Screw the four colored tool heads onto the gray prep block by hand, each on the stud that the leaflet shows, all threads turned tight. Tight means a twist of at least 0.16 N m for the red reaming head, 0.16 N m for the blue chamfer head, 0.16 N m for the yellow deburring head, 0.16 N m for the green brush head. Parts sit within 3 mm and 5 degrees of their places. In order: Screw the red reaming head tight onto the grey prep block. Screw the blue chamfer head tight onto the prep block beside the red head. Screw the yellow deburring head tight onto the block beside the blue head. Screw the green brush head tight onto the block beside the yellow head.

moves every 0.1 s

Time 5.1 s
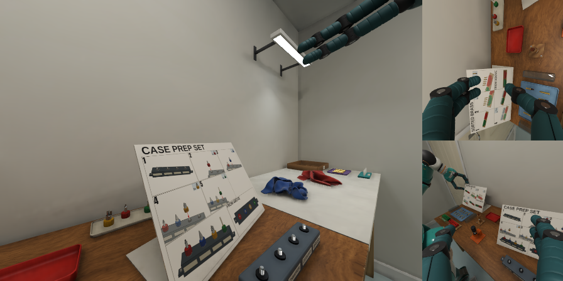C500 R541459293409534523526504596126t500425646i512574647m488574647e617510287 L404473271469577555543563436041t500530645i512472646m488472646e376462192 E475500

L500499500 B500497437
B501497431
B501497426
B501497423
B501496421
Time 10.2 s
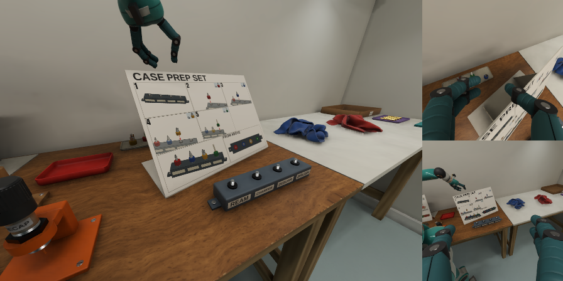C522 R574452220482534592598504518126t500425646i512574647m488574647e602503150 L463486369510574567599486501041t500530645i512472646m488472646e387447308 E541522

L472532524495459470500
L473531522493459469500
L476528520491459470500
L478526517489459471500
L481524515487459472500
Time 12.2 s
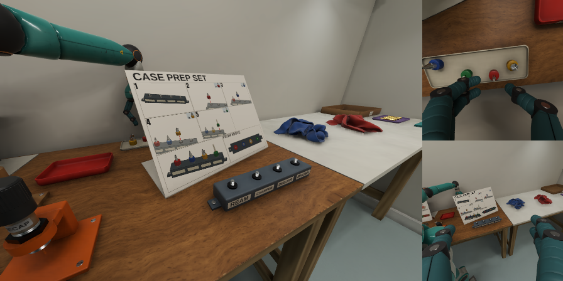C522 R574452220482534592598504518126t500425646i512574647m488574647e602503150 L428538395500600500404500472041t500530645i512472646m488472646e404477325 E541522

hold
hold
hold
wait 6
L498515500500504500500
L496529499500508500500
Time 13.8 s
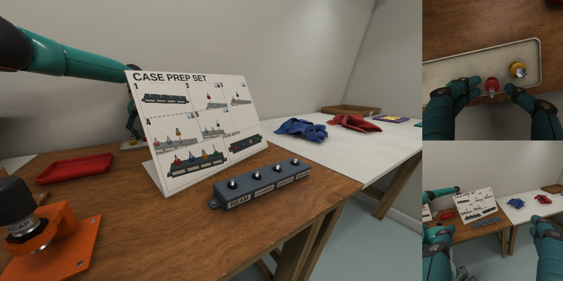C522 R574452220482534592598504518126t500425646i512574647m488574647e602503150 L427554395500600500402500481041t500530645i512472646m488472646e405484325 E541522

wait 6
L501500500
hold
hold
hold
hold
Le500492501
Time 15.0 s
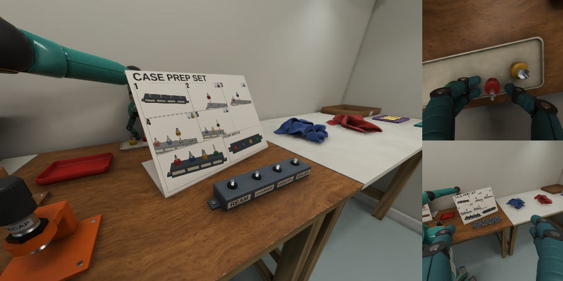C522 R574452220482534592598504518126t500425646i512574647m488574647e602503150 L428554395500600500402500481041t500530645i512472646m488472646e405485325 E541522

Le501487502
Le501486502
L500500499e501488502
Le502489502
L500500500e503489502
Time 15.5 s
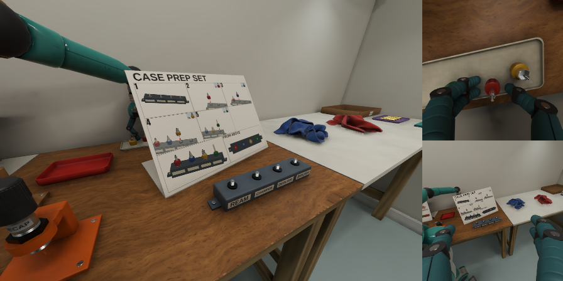C522 R574452220482534592598504518126t500425646i512574647m488574647e602503150 L427554395500600500402500481041t500530645i512472646m488472646e405478326 E541522

Le503489502
Le504490503
hold
Le502495501
hold
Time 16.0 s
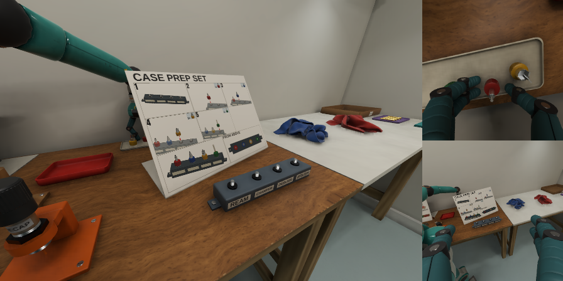C522 R574452220482534592598504518126t500425646i512574647m488574647e601503150 L427555395500600501402500481041t500530645i512472646m488472646e407474326 E541522

hold
hold
L500500499t500492500i500508500m500508500
L500498499499501500500t500488500i500512500m500512500
L500482499t500488500i500512500m500512500
L501464499501502500500t500493498i500506499m500506499
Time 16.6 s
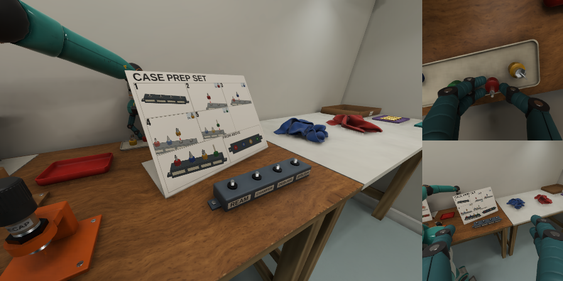C522 R574452220482534592598504518126t500425646i512574647m488574647e601503149 L428549395500600500402500483019t500518645i512483647m488482647e407472326 E541522

L504448497504504500500t500482493i500514495m500514495
L509442493507507501500t500476488i500519492m500519492
L515440489512512502500t500503502i500499501m500499501
L522442486516517503500i500492504m500492504
L526445483519519503500
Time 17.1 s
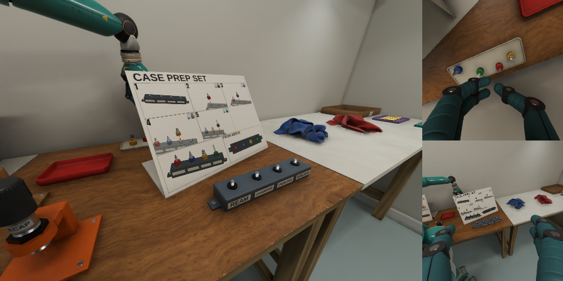C522 R574452220482534592598504518126t500425646i512574647m488574647e601503150 L435519390499598521400498504009t500513644i512487646m488487646e395456318 E541522

L529447481521519503500
L532450478521518504500
L534453476520517503500
L536455474518515502500
L537457472516514501500
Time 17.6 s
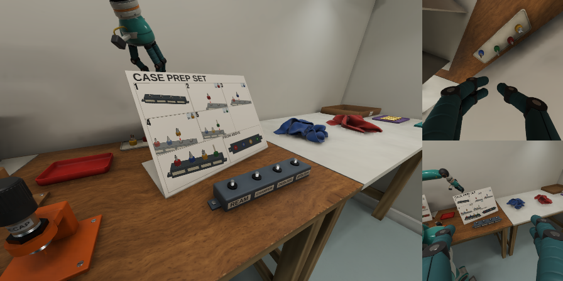C522 R574452220482534592598504518126t500425646i512574647m488574647e601503150 L454492378506583555406486531014t500516645i512485646m488485646e387446308 E541522

L540463469513512499500
L541469466509511498500
L543479463504511498500
L543489460499510498500
L543501457495510499500
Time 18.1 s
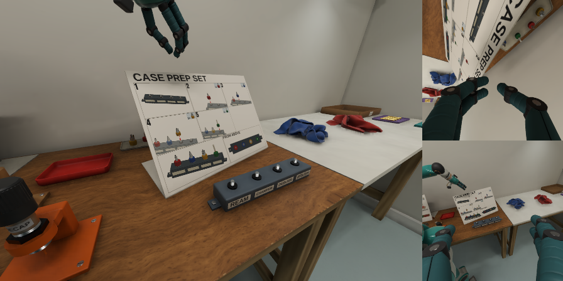C522 R574452220482534592598504518126t500425646i512574647m488574647e601503150 L477479358520577560414485548014t500516645i512485646m488485646e391446311 E541522

L541511456491510500500e525502521
L538520457487509501500
L536525458484508503500
L534533460481506506500
L532535461480504507500
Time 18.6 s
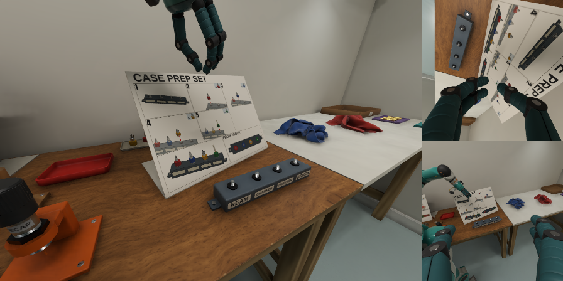C522 R574452220482534592598504518126t500425646i512574647m488574647e601503150 L497493335522591534422496563014t500516645i512485646m488485646e408450324 E541522

L531538462480502509500
L529541464481501510500e550517518
L526546468483500511500
L523549472486499511500
L515547481490497508500
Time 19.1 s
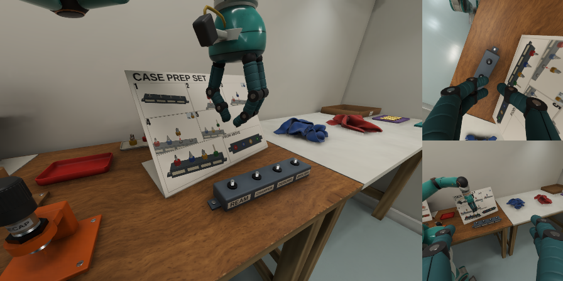C522 R574452220482534592598504518126t500425646i512574647m488574647e601503150 L510517316503600504422500563014t500516645i512485646m488485646e434461332 E541522

L508544490494496505500
L503536496497496502500
L501527498
L500515500
hold
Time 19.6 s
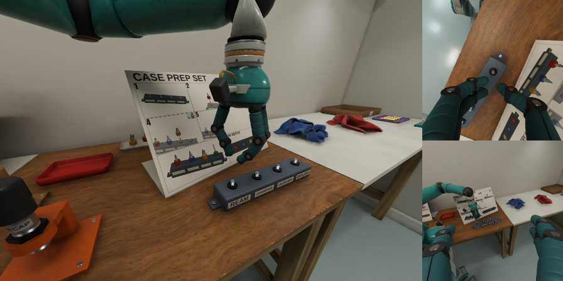C522 R574452220482534592598504518126t500425646i512574647m488574647e602503150 L512532314500600500420500559014t500516645i512485646m488485646e439470333 E541522

L500500500500499500500
hold
hold
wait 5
L497483504502502498500t500509500i500491500m500491500
L494465509505504495500t500514500i500486500m500486500
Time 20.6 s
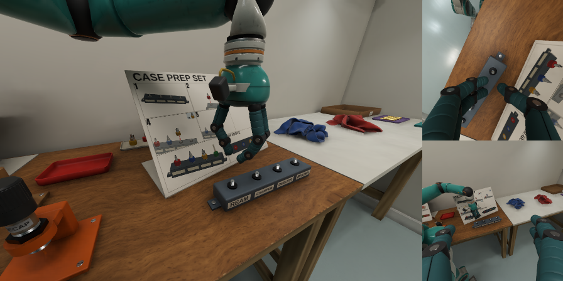C522 R574452220482534592598504518126t500425646i512574647m488574647e601503150 L511529315501600501420500560017t500518645i512483646m488483647e438469333 E541522

L487455518509504492500
L481455527512502490500
L477454532516501489500e453472488
L475455534518501489500e452473483
L475457535519500490500
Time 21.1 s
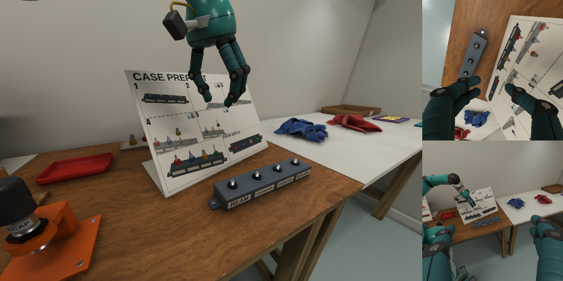C522 R574452220482534592598504518126t500425646i512574647m488574647e602503150 L502504330519595525422499563042t500530645i512471646m488471646e417455328 E541522

L474459536519498492500
L472463537518496494500
L471465539517495495500
L468469540513493497500
L465475541509490498500
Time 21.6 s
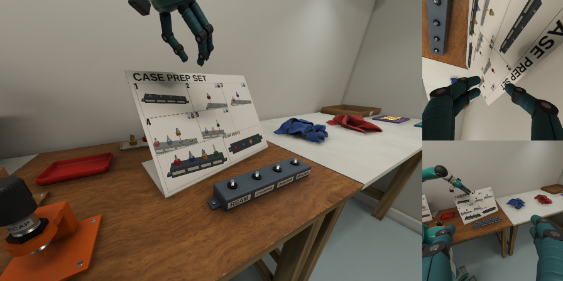C522 R574452220482534592598504518126t500425646i512574647m488574647e602503150 L486484351526580554417489555042t500530645i512471646m488471646e397448317 E541522

L462483543505488499500
L459493543501487500500
L457507541497487501500
L457518537493487502500
L458528533488487501500
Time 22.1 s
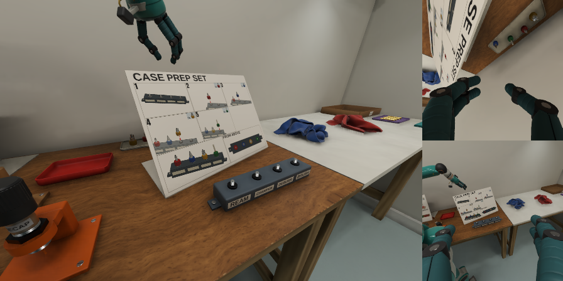C522 R574452220482534592598504518126t500425646i512574647m488574647e602503150 L464483374512581558407489535042t500530645i512471646m488471646e389446310 E541522

L459535530485486500500
L462540527482485499500
L463544524480484499500
L464547522479482498500
L466548521478481498500e519517520
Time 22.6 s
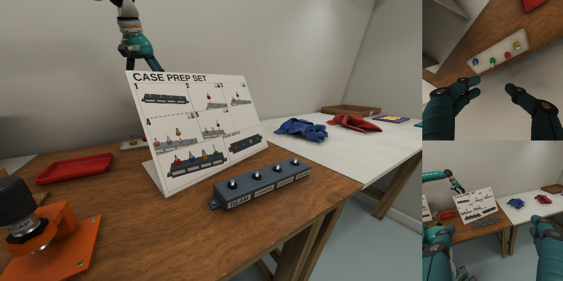C522 R574452220482534592598504518126t500425646i512574647m488574647e602503150 L442506387501596529400499509042t500530645i512471646m488471646e392451314 E541522

L468550519480481498500e522519521
L471549517483482498500
L476545513488486499500
L483542509492492500500
L491534505
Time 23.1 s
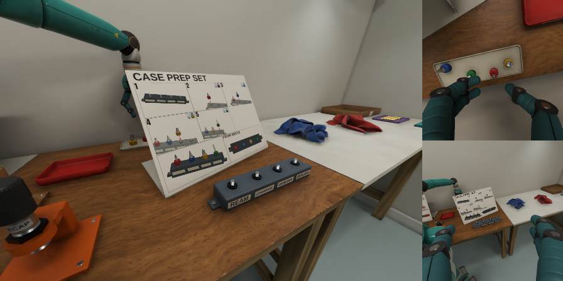C522 R574452220482534592598504518126t500425646i512574647m488574647e602503150 L428531394500600500402500481042t500530645i512471646m488471646e403463324 E541522

L497525502
L499514500
L500505500
hold
hold
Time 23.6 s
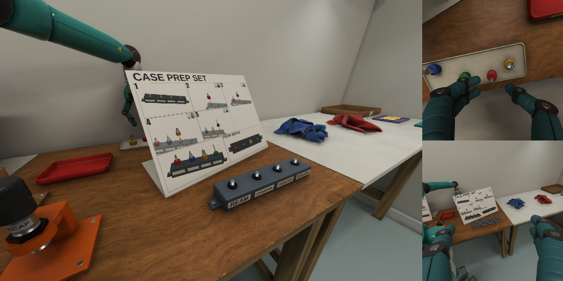C522 R574452220482534592598504518126t500425646i512574647m488574647e602503150 L427538395500600500402500481042t500530645i512471646m488471646e404466325 E541522

hold
hold
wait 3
L500514501
L500528502
L500532501
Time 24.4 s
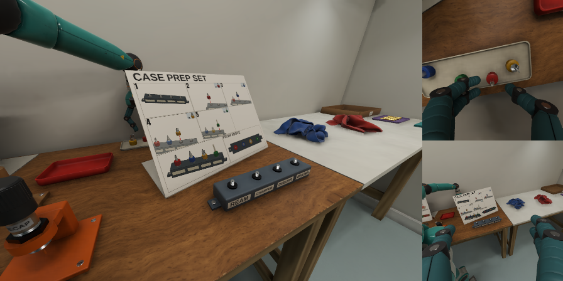C522 R574452220482534592598504518126t500425646i512574647m488574647e602503150 L427546395500600500402500481042t500530645i512471646m488471646e405469326 E541522

L500526501
L500520500
L500515500
L499509500
hold
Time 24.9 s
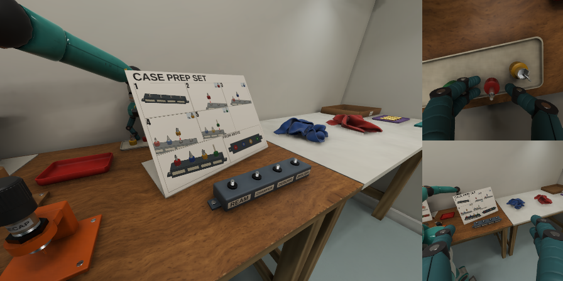C522 R574452220482534592598504518126t500425646i512574647m488574647e602503150 L427554395500600500402500481042t500530645i512471646m488471646e407474326 E541522

hold
hold
Lt500492500i500508500m500508500
Lt500489500i500512500m500512500
Lt500489500i500512500m500512500
Lt500497499i500503499m500503499
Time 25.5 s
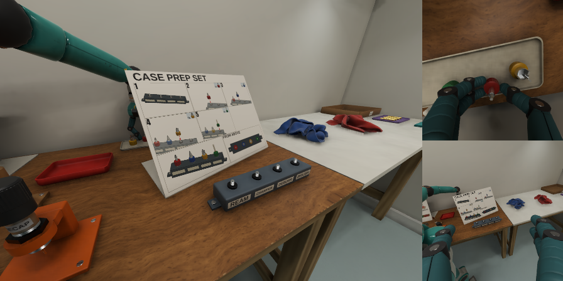C522 R574452220482534592598504518126t500425646i512574647m488574647e602503150 L427554395500600500402500481021t500520645i512482647m488482647e407474326 E541522

Lt500487495i500510496m500510496
Lt500478490i500516493m500517493
L501490500499501500500t500473487i500521492m500521492
L503472500499502500500t500474487i500521492m500522491
L509455499502504499500t500475487i500520492
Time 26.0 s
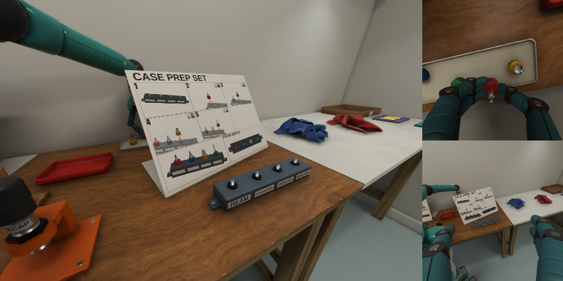C522 R574452220482534592598504518126t500425646i512574647m488574647e602503149 L428546395500600500401500483015t500516644i512484645m488483646e407472326 E541522

L518446497506506498500t500477488i500519492m500520492
L527444495510508496500t500478489i500518492m500519492
L532445494514510495500t500479490i500517493m500519493
L535447493518512493500t500480490m500518493
L536449493520512491500t500480491i500516493
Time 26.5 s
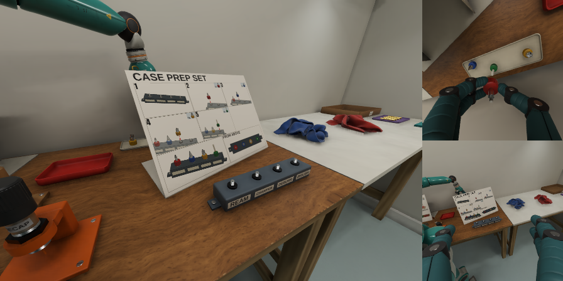C522 R574452220482534592598504518126t500425646i512574647m488574647e602503150 L444517393511596524401511503016t500516644i512484645m488483646e396457319 E541522

L538449491520512490500
L539452489519511490500t500481491
L541454487518511490500
L542456485516510491500
L543459480512510491500t500481492i500515494m500517494
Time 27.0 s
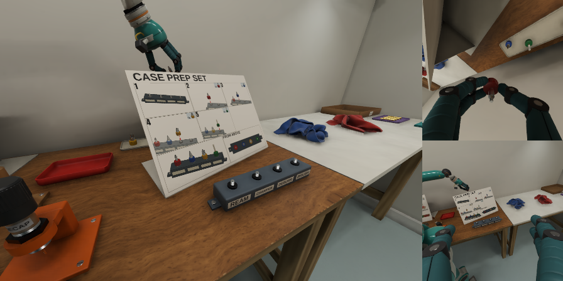C522 R574452220482534592598504518126t500425646i512574647m488574647e602503150 L467491387534580550407523528016t500517644i512484645m488483646e389449311 E541522

L545464475508510492500
L545472469505510495500
L544483461502510497500
L540495454498511500500t500482492m500516494e512500509
L535506450494511503500i500514495e515500511
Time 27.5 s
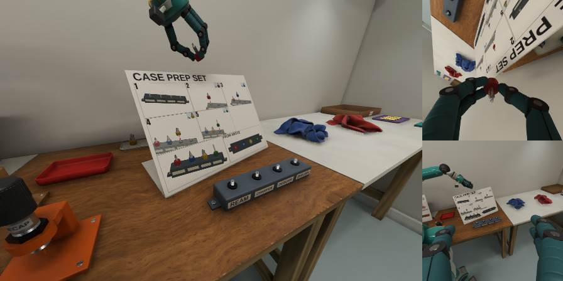C522 R574452220482534592598504518126t500425646i512574647m488574647e602503150 L490481366548576544415527546016t500517644i512484645m488483646e393448314 E541522

L531515449491510507500t500483493m500515494
L527523449489509510500
L524528450488508513500
L522531450487508516500i500513495
L520535451487508518500t500484493i500512495m500514495
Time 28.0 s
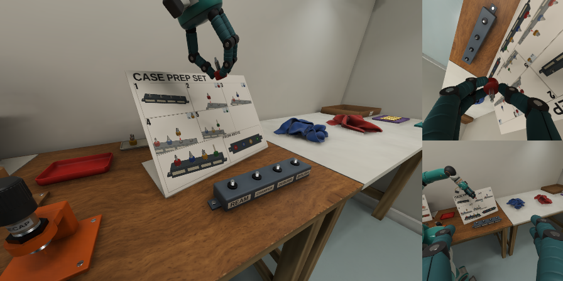C522 R574452220482534592598504518126t500425646i512574647m488574647e602503150 L504496338534592520418518554016t500517644i512485646m488483646e408452324 E541522

L518537453488508519500e550509520
L516541456489507519500e552512517
L515544459491506518500
L512547467493504515500
L508545479496501510500
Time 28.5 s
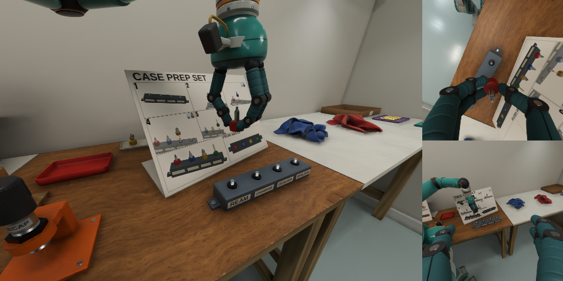C522 R574452220482534592598504518126t500425646i512574647m488574647e602502150 L511519316504600501421502561016t500517644i512485646m488483646e434460333 E541522

L504540490497499506500
L501533496498498502500
L500522499500498500500
hold
hold
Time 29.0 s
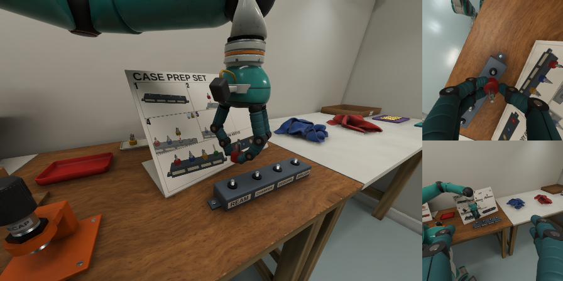C522 R574451220482534592598504518126t500425646i512574647m488574647e602503150 L512532314500600500419500559016t500517644i512485646m488483646e440468333 E541522

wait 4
L500500500
hold
hold
L500501500
L499503500
L499505499
L499505499
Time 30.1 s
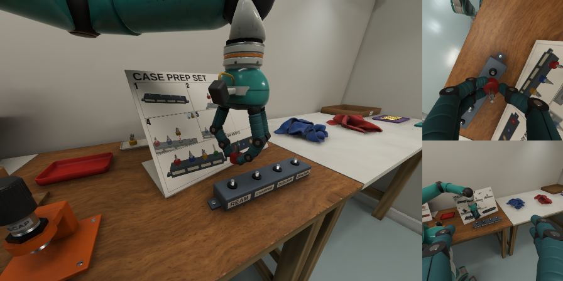C522 R574452220482534592598504518126t500425646i512574647m488574647e602503150 L511533314500600500419500559016t500517644i512485646m488483646e439468333 E541522

L499505499
L499505499
L499505499
L499505499
L499505499
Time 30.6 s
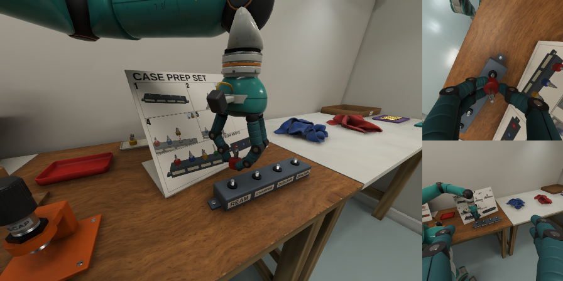C522 R574452220482534592598504518126t500425646i512574647m488574647e602503150 L511536314500600500419500559016t500517644i512485646m488483646e439470333 E541522

L499504499
L499504500
L499505500
L499505499
L499505499
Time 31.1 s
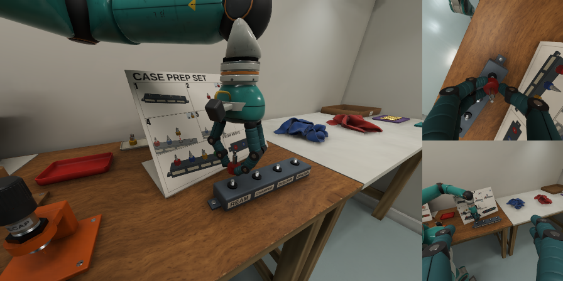C522 R574452220482534592598504518126t500425646i512574647m488574647e602503150 L510538313500600500419500559016t500517644i512485646m488483646e439471333 E541522

L499505500
L499505500
L499505499
L500505499
L500505500
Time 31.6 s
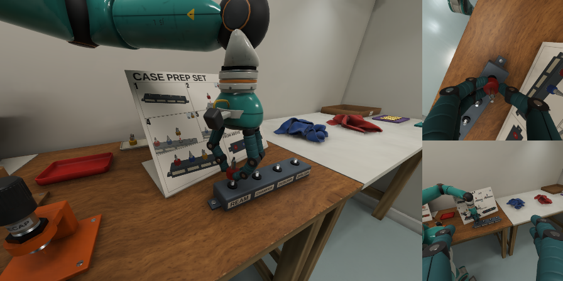C522 R574452220482534592598504518126t500425646i512574647m488574647e602503150 L510541313500600500419500559016t500517644i512485646m488483646e438473333 E541522

L500505501
L500505500
L500504500
L500504500
L500505500
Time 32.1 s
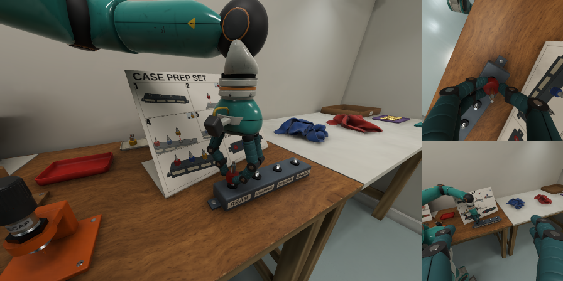C522 R574452220482534592598504518126t500425646i512574647m488574647e602503150 L510543313500600500419500559016t500517644i512485646m488483646e439474333 E541522

L500506500
L500506499
L500504499
L500500500
hold
L500500499
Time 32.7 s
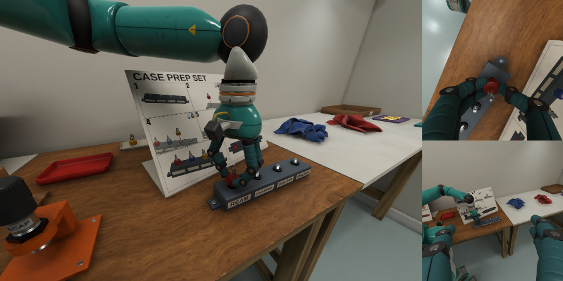C522 R574452220482534592598504518126t500425646i512574647m488574647e602503150 L510545314500600500419500559016t500517644i512484646m488483646e439475333 E541522

hold
hold
hold
L500500500499523500500
L500500500500546500500
L501501500500555500500
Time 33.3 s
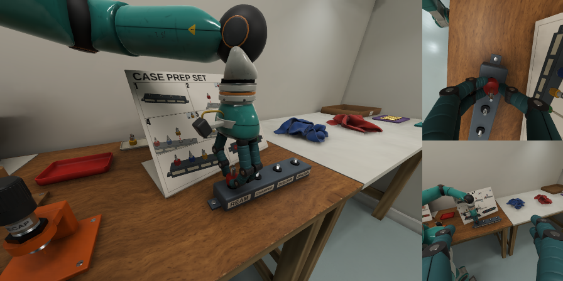C522 R574452220482534592598504518126t500425646i512574647m488574647e602503150 L510545314500600500451500587016t500517644i512485646m488483646e439475333 E541522

L501501501500556500500
L500500500500557500500
L500500500501556501500i500513494e502495500
L500501500501556501500
L500501500500556501500
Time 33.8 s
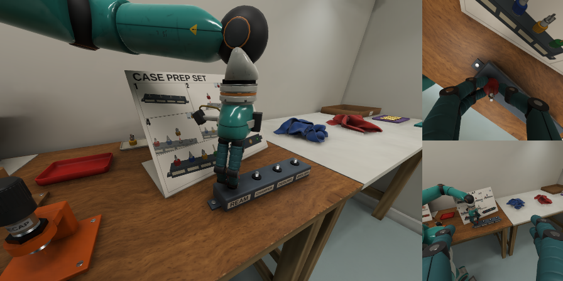C522 R574452220482534592598504518126t500425646i512574647m488574647e601503150 L510545314500600500551500586016t500517644i512485645m488483646e439474333 E541522

L500501500500556500500
L500501500500556500500
L500501500500556501500e502495500
L500500500501556501500
L500500500501555500500
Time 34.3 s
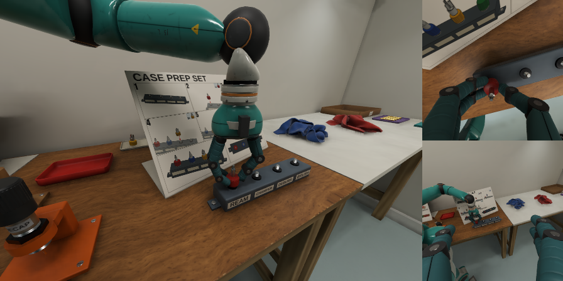C522 R574452220482534592598504518126t500425646i512574647m488574647e601503150 L511545314500600500600500500016t500517644i512485645m488483646e440472333 E541522

L500501500500556500500
L499501500500556500500
L499501500501556500500
L499501500501555500500
L499501500501556501500t500482492i500514494m500514494e502495501
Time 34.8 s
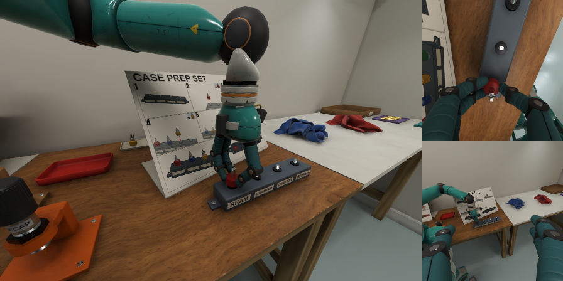C522 R574452220482534592598504518126t500425646i512574647m488574647e601503150 L511545313500600500551500414016t500517644i512485645m488484646e440472333 E541522

L499501500501556501500
L499500500500555500500
L499500500500555500500
L499501500500556500500
L499500500501556500500t500481492i500515494m500515495
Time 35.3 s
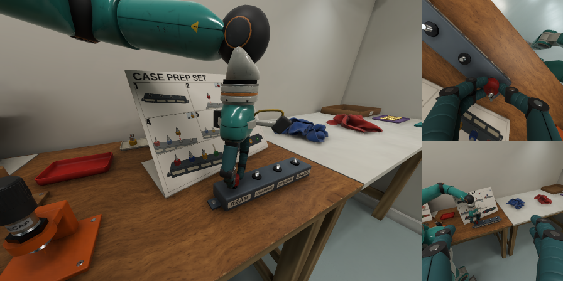C522 R574451220482534592598504518126t500425646i512574647m488574647e602502150 L510545313500600500452500412016t500517644i512485645m488484645e440471333 E541522

L499500501500556500500e500495500
L500501501500556500500m500515494
L500501501500556500500t500482492
L500500501500556499500
L500501501500552500500
